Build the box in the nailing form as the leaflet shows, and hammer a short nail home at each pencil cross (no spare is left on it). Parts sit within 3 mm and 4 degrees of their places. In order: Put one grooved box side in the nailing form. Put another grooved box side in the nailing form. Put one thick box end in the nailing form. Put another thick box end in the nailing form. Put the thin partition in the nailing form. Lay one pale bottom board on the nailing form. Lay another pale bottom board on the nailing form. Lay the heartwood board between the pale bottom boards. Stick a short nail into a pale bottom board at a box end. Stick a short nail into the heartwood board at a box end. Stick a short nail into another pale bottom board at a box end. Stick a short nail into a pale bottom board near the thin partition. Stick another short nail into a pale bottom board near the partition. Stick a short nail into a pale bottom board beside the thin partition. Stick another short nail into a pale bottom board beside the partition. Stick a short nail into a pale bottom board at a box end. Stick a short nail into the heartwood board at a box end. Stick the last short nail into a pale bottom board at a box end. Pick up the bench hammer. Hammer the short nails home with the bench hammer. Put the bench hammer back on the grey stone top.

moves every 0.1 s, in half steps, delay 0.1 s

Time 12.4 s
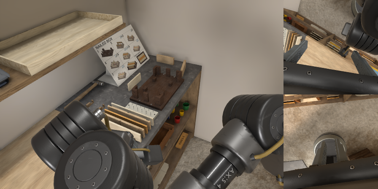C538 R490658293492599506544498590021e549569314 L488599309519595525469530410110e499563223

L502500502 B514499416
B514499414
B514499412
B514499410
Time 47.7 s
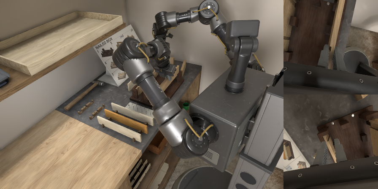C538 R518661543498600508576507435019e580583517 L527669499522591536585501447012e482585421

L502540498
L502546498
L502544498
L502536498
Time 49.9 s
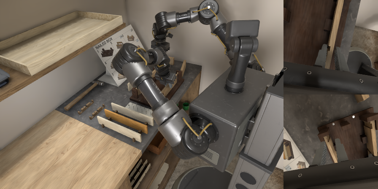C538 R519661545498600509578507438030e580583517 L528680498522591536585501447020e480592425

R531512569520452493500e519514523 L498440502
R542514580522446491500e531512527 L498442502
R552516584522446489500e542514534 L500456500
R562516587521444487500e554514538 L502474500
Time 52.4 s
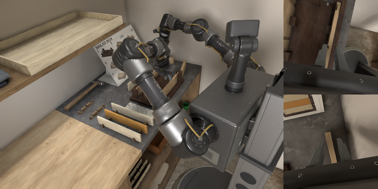C538 R522675600481594528553486583031e576612533 L528668499523591535585499447020e482585421

R502530498e502520510
R502536498
R502540500
R504540500
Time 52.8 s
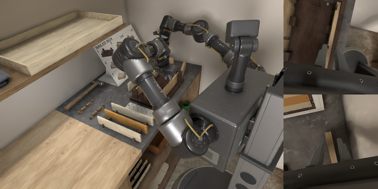C538 R522680600481594528553486583031e578615534 L527668499523591535585499447020e482585421

R502532500
R502526498
hold
R500504498
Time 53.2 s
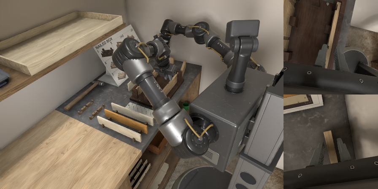C538 R522687600481594528554486583031e580618536 L528668499523591535585499447020e482585421

hold
hold
hold
R500500500500500498469
hold
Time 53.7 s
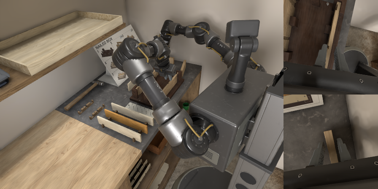C538 R522688600481594528554486583031e580618537 L528668499523591535585499447020e482585421

hold
hold
hold
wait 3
R500486500
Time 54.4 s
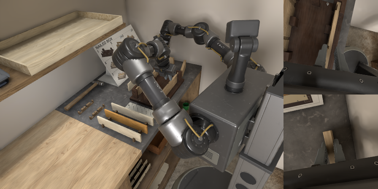C538 R522688600481594528553485583015e579618536 L528668499523591535585499447020e482585421

R500470494
R497448468496500502500
R495438436494498504500
R494436410492498506500
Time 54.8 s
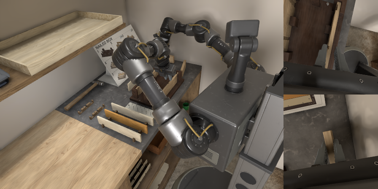C538 R522681597481594527554487583015e580615536 L527668499523591535585499447020e482585421

R495442396490498504500
R495450390488498505500
R493456386490498504500e546452494
R495464386492498504500e540452490
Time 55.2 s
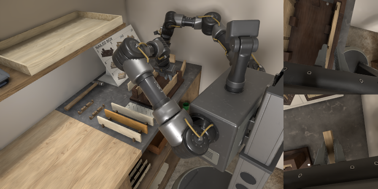C538 R521671577477595522553493585015e592605537 L528668499523591535585499447020e482585421

R495468382492500504500e531448483
R495472382492500502500e519458483
R493478382492500502500e509468486
R491490392e500480490
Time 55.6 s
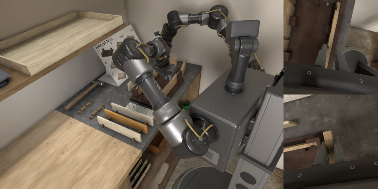C538 R520664555474595518553498585015e598596535 L528668499523591535585499447020e482585421

R492506408496502500500
R493518442
R495524474
R500518494
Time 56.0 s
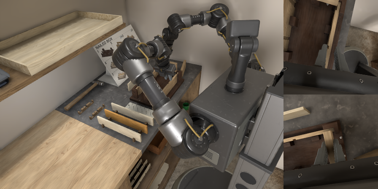C538 R519665540474595517554500584015e598594533 L528668498523591535585499447020e482585421

hold
R502500500
hold
hold
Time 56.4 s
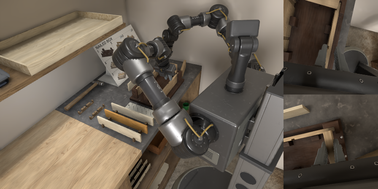C538 R519667540474595516553500585015e597595534 L528668499523591535585499447020e482585421

R498504500
R500510500
R500512500
R500510500
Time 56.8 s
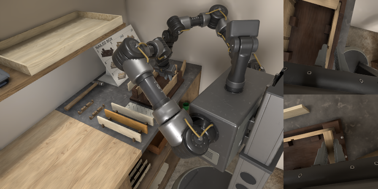C538 R519669540474595516553500585015e597596534 L528668499523591535585499447020e482585421

R500506500
hold
hold
hold
R500506498
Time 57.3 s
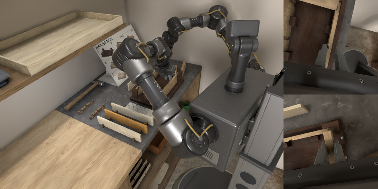C538 R519670540474595516554500584015e597596535 L528668499523591535585499447020e482585421

R500514498
R500526498
R500532500
R500536500
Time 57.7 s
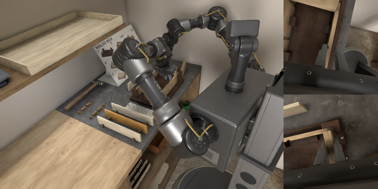C538 R519673540474595516553500584015e597598535 L528668499523591535585499447020e482585421

R500536500
R500534498
R500530498
R500524498
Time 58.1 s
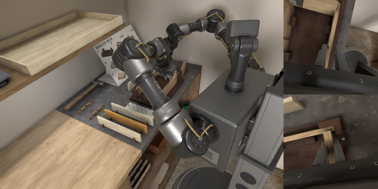C538 R519680540474595516554500584015e596602537 L528668499523591535585499447020e482585421

R500518500
R500510500
R500508500
hold
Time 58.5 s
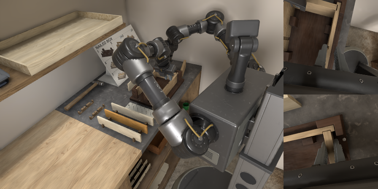C538 R518683540474595516553500585015e595604538 L528668499523591535585499447020e482585421

hold
hold
R500502500500500498510
R500500500500500498508
hold
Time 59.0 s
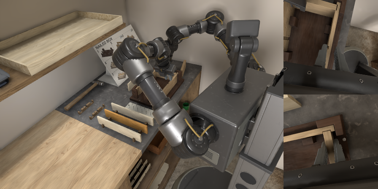C538 R518683540474595517553500585016e595604538 L528668499523591535585499447020e482585421

hold
hold
hold
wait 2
R502480500500500500506 L483496483500490500506
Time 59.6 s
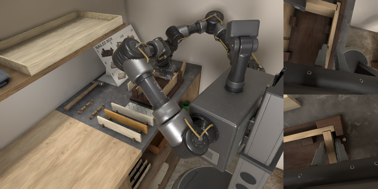C538 R518683540474595517553500584023e595604538 L528668499523591535585499447020e482585421

R502460500500502502500 L464494466498480498500
R506432502502506502500e515458483 L441488441496466496500e461478444
R514422505504514502500e517448477 L427486423494456496500e455474428
R533440521508530500500e519444475 L416484414492450496500e454474418
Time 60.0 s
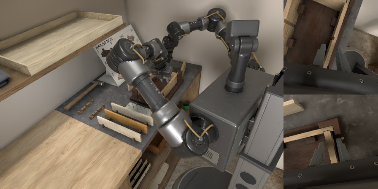C538 R519677540474595517555500584029e597600536 L522667493520591536590498457026e478583415

R549472532512548501500e517456479 L414484414492450496500e456478416
R562496543516558501500e515460481 L414486414492450496500e462478414
R568504549516560503500e513470485 L414486414492448496500
R572504549516558503500e514482491 L414486412490448498500
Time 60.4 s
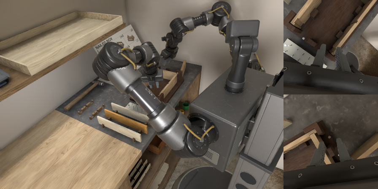C538 R529669547481592533578494562029e600591532 L503664474508592537600494494026e469579399

R574506549516560505500e512484491 L412486410490448498500
R576508549516560505500e505482488 L414486412490450500500
R576506551516560505500e504484490 L414486412492448500500
R576506549514560505500e499484488 L414486410492448500500
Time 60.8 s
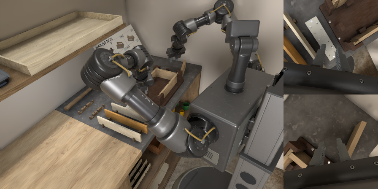C538 R543671557494588547596493526029e603587530 L487661457497594533596493528026e464576382

R576506547512560507500e498488490 L416486410492448500500
R574506543512562507500 L414484408490446500500
R568506539512558507500 L416486408490446502500
R549514528508542506500 L416486408492446502500
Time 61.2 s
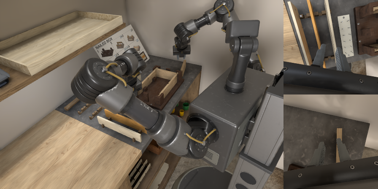C538 R556672565508584554599497490029e603585529 L473659442488596527583494556026e462575366

R531522517506524502500 L420486409492448502500e501500436
R512518505502510500500 L433488423494456502500e504500448
L449490442494468502500e504498466
L473496469496482502500
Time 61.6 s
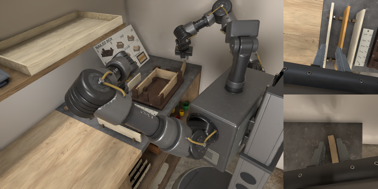C538 R563675568517582555595500470029e603588531 L457656423479596516557498582026e461575353

hold
L498498500
L500498500
hold
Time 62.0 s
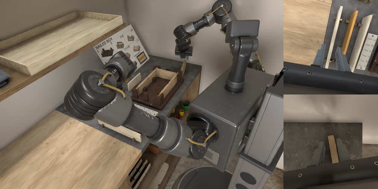C538 R563675569517582554595500470029e603588531 L454656421478597514553500585026e461575351

hold
R500508500
R500516500
R500528500
R500536500500502500500
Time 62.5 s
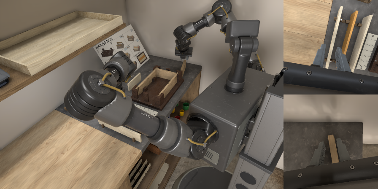C538 R563676568517582554595500470029e602589531 L454656421478597514553500585026e462575351

R500540500
R500540500
R500532500
R502524500 L500500500
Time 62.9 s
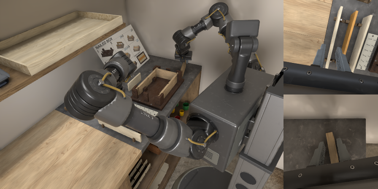C538 R563683568518582554595500469029e600593533 L454656421478597514553500585026e462575351

R502512500
hold
hold
hold
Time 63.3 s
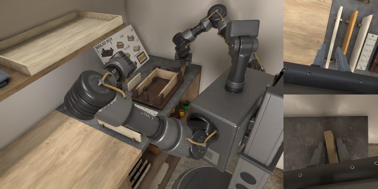C538 R563687569518582554595500469029e599595534 L454656421478597514553500585026e462575351

R500500500502502500471
hold
R500500498500500500500
hold
R500500500
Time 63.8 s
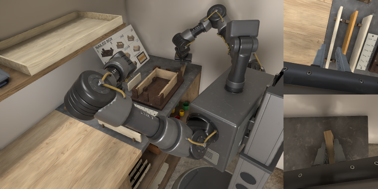C538 R563687568518582555595500468016e599595534 L454656421478597514553500585026e462575351

hold
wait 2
R500486500
R498468498500498500500e507476488
R486438493498488502500e519458479
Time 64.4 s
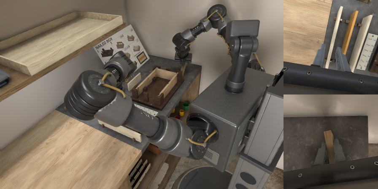C538 R563686568518582555595500468015e599595534 L454656421478597514553500585026e462575351

R469416483494476502500e531448473
R455406474492468504500e535446470
R444412464490462504500
R436424457492460504500
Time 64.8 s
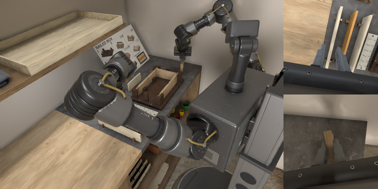C538 R558672566510584554598501481015e604586530 L454656421478597514553500585026e462576351

R430436447492458504500
R421448435494460506500
R417460426494460506500
R414476420496460506500e475480475
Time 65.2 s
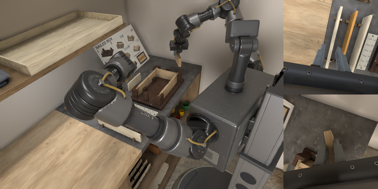C538 R545659556493586550600504508015e606579525 L454656421478597514553500585026e462575351

R412486416496462506500e465482476
R412496410498464504500e455486476
R414504408500466504500e447494478
R416512408502466504500e441498475
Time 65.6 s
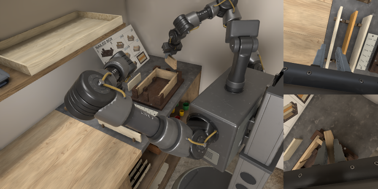C538 R530656542479587545595507530015e600576520 L454656421478597514553500585026e462575351

R418514408502466504500e439500473
R420516407504466502500e435502469
R420516407504468502500e432504465
R420518407504468502500e430506461
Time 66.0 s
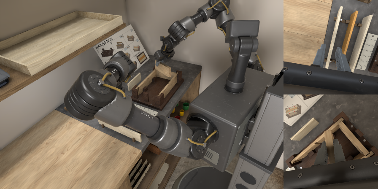C538 R512658522467585540584508553015e587575514 L454656421478597514553500585026e462575351

R422514407506466502500e432506459
R422510407508462502500e434504455
R424508407510462500500
R432510415510464500500
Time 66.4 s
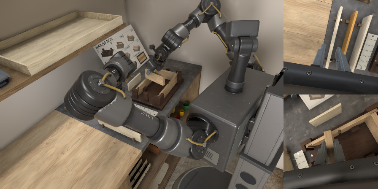C538 R497661504458583535570505571015e574576506 L454656421478597514553500585026e462575351

R445516430510470500500
R466522457506480500500
R487526483
hold
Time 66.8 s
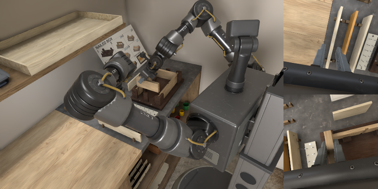C538 R486664490452582532555500584015e564579499 L454656420478597514553500585026e461575351

R502508502
R500500500
hold
hold
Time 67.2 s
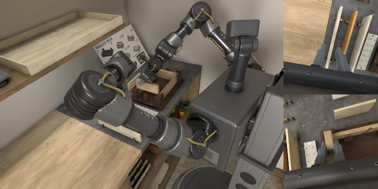C538 R486667490451582531554500584015e563580499 L454656421478597514553500585026e461575351

R502504500
R502508500500498500500
R502512500
R500510500
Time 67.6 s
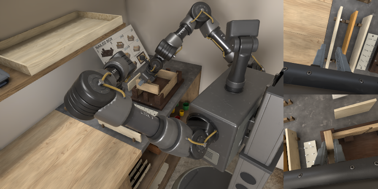C538 R486667490451582531554500584015e563580499 L454656421478597514553500585026e461575351

hold
R500502500
hold
hold
R502506500498500500500
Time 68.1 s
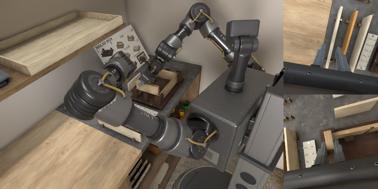C538 R486669490451582531553500585015e562581500 L454656421478597514553500585026e461575351

R502514500
R502526500
R500532500
R500536500e484518499
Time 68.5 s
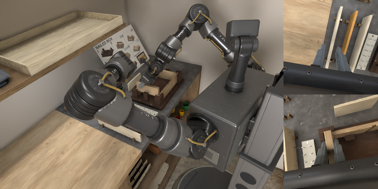C538 R486672490451582530553501585015e561583501 L454656421478597514553500585026e461575351

R500536500
R502534500
R502532500
R500524500500502500500
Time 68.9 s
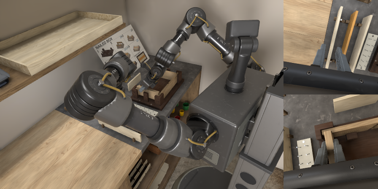C538 R486679490451582530553501585015e558586501 L454656421478597514553500585026e462575351

R500518500
R500510500500500500500
R502508500
hold
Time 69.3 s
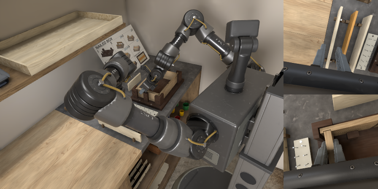C538 R486682490451582530554501584015e556589501 L454656421478597514553500585026e462575351

hold
R500504500
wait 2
R500502500500500498510
R500500500500500498508
hold
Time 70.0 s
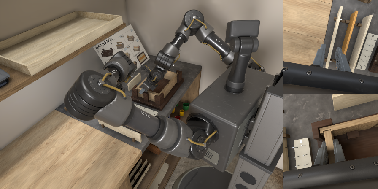C538 R486682490451582531554501584015e556589501 L454656421478597514553500585026e462575351

hold
hold
hold
hold
R500480500
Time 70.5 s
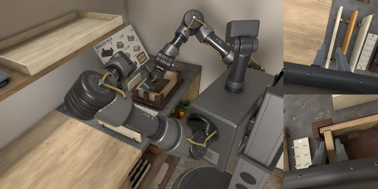C538 R486682490452582531554500584023e556589501 L454656421478597514553500585026e462575351

R500458502
R498432504502492500500
R496428510504482496500e542458502
R489448519507466488500
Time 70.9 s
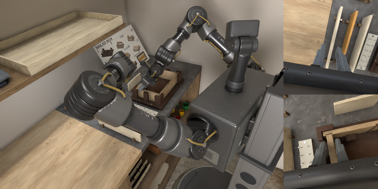C538 R485674490451582530551499586023e560585501 L454656421478597514553500585026e462575351

R485478527509452482500
R481500533509442480500
R480502537509438482500
R478502539507438482500
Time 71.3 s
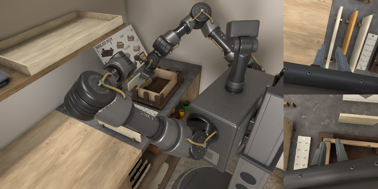C538 R482669495453586519521490597023e566583505 L454656421478597514553500585026e462575351

R478500539503438482500
R476500541499438482500
R476500543497438484500
R476500545495438488500
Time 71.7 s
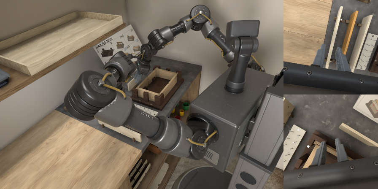C538 R478669503459591502478488597023e567587511 L454656421478597514553500585026e462575351

R476502547494438490500
R474504547490438494500
R474508547488438497500
R474512547486438501500
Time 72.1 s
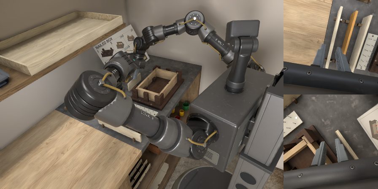C538 R473670512468593482440495580023e562593511 L454656421478596514553500585026e462575351

R476516543484440505500
R483524531488456505500
R493528518492474504500
R498520506
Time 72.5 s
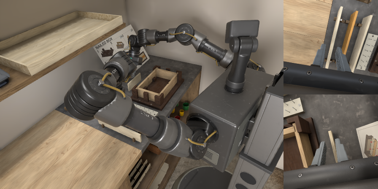C538 R469672519476590465418500557023e551607509 L454656421478597514553500585026e462575351

R500508502
R500500500500500500500
hold
hold
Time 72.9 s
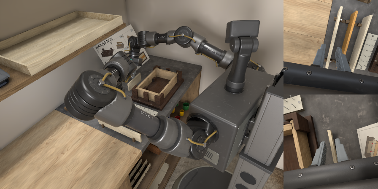C538 R469675520477590462415500553023e550610510 L454656421478597514553500585026e462575351

hold
R500508500
R500516500
R500530500
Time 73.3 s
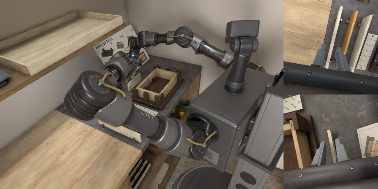C538 R469676520477590462415500553023e550611510 L454656421478597514553500585026e462575351

R502536500
R502542500502502500500
R502540500
R502534500
